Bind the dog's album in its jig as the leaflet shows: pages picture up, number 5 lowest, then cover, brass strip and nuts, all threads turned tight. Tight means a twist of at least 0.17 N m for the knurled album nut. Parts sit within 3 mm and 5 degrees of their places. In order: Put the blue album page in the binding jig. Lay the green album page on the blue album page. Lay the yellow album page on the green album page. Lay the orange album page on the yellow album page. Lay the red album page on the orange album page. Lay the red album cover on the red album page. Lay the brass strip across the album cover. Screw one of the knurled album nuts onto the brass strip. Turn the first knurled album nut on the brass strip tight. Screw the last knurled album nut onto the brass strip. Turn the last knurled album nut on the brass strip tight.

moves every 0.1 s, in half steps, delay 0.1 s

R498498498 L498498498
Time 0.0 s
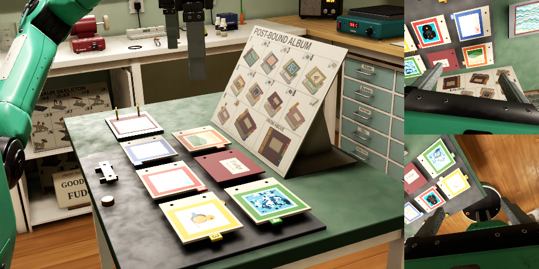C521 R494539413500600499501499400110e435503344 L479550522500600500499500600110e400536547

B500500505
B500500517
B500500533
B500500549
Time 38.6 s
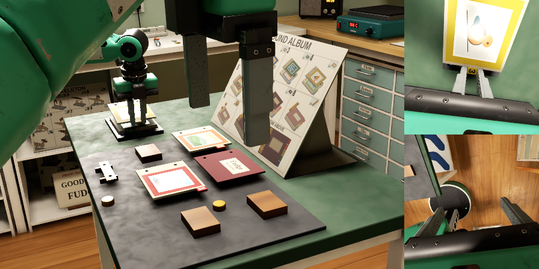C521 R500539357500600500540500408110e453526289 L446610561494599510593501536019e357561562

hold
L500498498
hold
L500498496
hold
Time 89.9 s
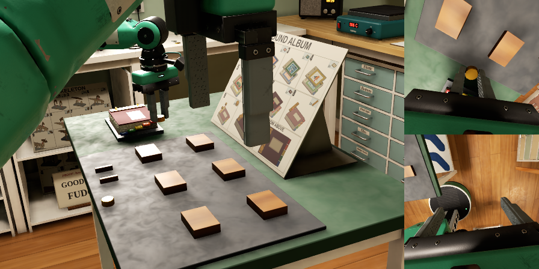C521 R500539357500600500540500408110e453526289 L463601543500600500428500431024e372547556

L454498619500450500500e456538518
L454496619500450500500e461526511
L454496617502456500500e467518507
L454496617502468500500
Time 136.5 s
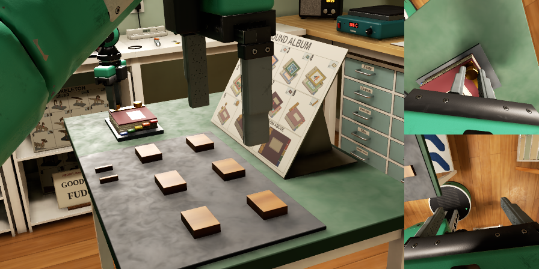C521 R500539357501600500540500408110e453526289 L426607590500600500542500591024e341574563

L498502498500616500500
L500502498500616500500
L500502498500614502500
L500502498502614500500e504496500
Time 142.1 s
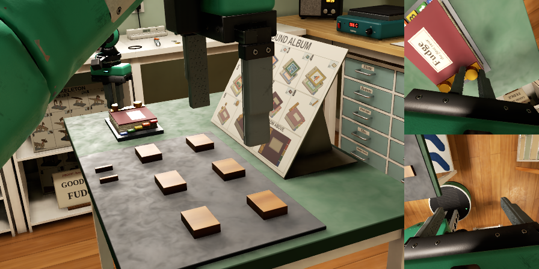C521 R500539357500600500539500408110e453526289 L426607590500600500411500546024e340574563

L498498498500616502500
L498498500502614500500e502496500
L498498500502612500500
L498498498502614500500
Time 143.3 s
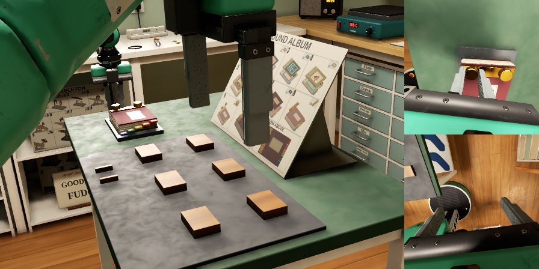C521 R500539357500600500540499408110e453526289 L426607590500600500599500516024e340575563

L498498498500616500500
L498498498500614500500e502496500
L498498498502614500500
L498498498502606500500
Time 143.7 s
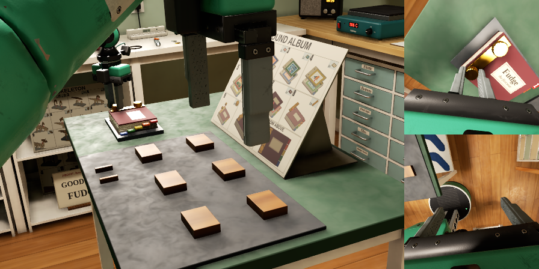C521 R500539357500600500540499408110e453526289 L426607590500600500578500437024e341575563

L498498498500568500500
L498498498500526502500
hold
L498498498500500500500
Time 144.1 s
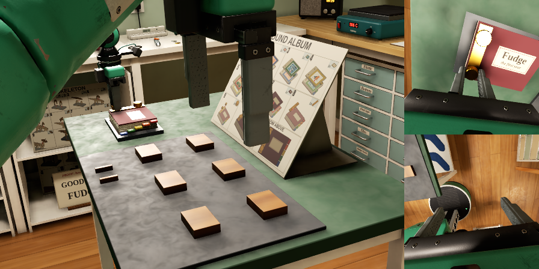C521 R500539357500600500539499408110e453526289 L426607590500600500546500411024e341576563

L500498498500500500511
L498498498500498500500
L498498498500488500500
L498498500500446500500
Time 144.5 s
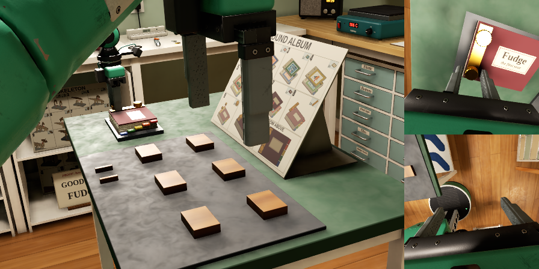C521 R500539357500600500540500408110e453526289 L426608590500600500547500412035e341576563

L500498500500404500500e500492498
L500498498500380498500
L500496498502376498500
L498496498500376500500
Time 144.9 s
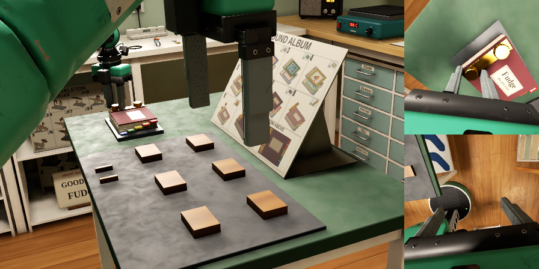C521 R500539357500600500539500408110e453526289 L427608590500600500593500463035e340575563

L498498498500378500500e504494500
L498498498500376500500
L498496498500376500500
L498498498500376500500e500492498
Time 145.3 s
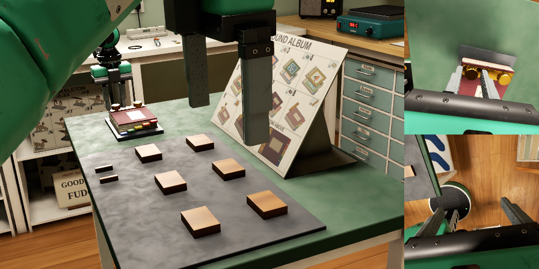C521 R500539357500600500540499408110e453526289 L426607590500600500587500549035e340575563

L500498498500378500500
L500496498500378498500
L498498498500376498500
L498498500500376500500e502498500
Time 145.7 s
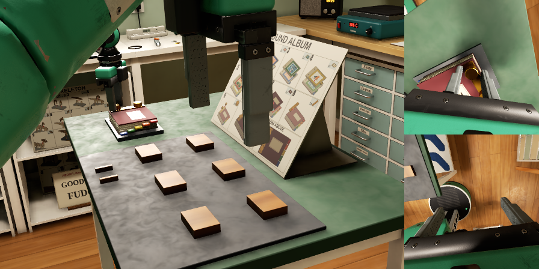C521 R500539357500600500539500408110e453526289 L427607590500600501516499599035e341574563

L498498498500376500500
L498498498500376498500e498490498
L498498498500376498500
L498496498500378498500
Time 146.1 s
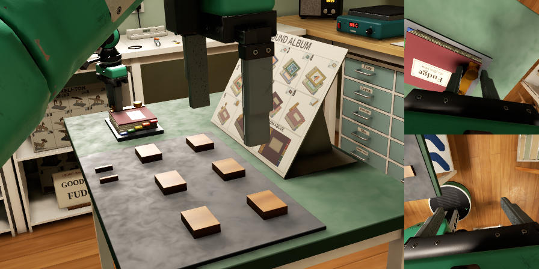C521 R500539357500600500539500408110e453526289 L426608590500600501432499573035e340574563

L500498498498378500500
L498498500498378500500
L498498498500376500500e500492498
L498498498500376498500
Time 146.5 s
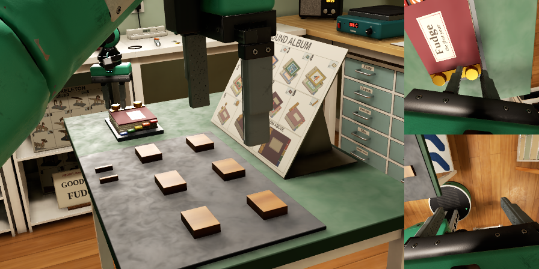C521 R500539357500600500539500408110e453526289 L426608590499600500400499493035e341574563

L500496498500376498500
L498498498500376500500
L498498498500384500500e504494500
L498498498500426500500
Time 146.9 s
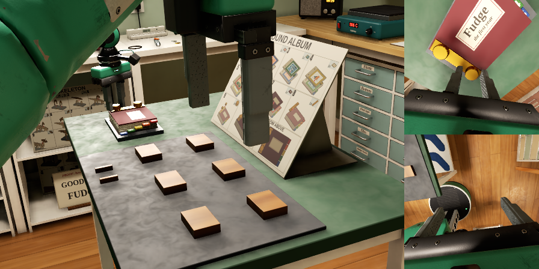C521 R500539357500600500540500408110e453526289 L426608590499600500443500418035e340574563

hold
L500498498500496500500
hold
hold
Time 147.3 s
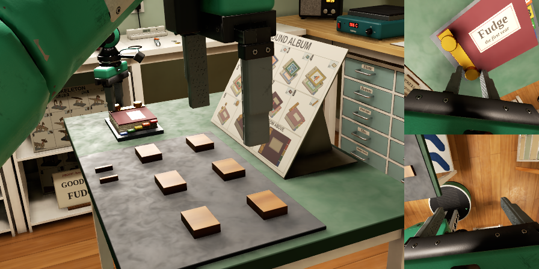C521 R500539357500600500540499408110e453526289 L427608590499600500463500407035e340573563

L498496498502504498465
L498498500502512498500
L498498500500552500500
L498498500500596502500e504496500
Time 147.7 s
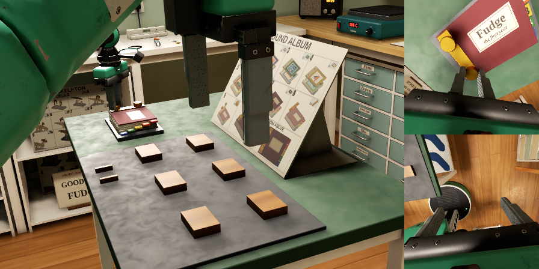C521 R500539357500600500539500408110e453526289 L427607590500600500456500410023e340573563

L498498500500620500500
L498498500500624500500
L498498500500624500500e504498500
L498498500502624500500
